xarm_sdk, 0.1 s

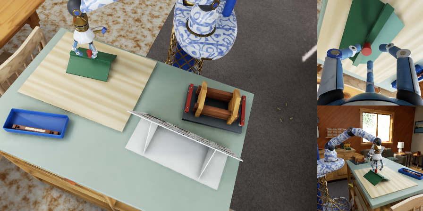R 297 -552 112, 1 0 -100, 99 -17 1, 50, tips 0 -33 147, 29 16 147, -29 16 146. Base. Camera 1100 -248 1022, -51 4 -86, -4 100 7
arm.set_servo_cartesian([296.6, -552.0, 111.7, 179.6, -0.3, 80.3])
arm.set_gripper_position(300)
arm.move_thumb(0.0, -33.1, 146.6)
arm.move_index(28.6, 16.4, 146.7)
arm.move_middle(-28.8, 16.4, 146.3)
base.move(0.0, 0.0, 0.0)

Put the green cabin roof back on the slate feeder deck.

arm.set_servo_cartesian([296.0, -551.9, 107.2, 179.8, -0.2, 80.3])
arm.set_gripper_position(303)
arm.move_thumb(0.0, -32.9, 146.9)
arm.move_index(28.5, 16.3, 146.7)
arm.move_middle(-29.5, 17.2, 146.4)
base.move(0.1, 0.1, 0.0)
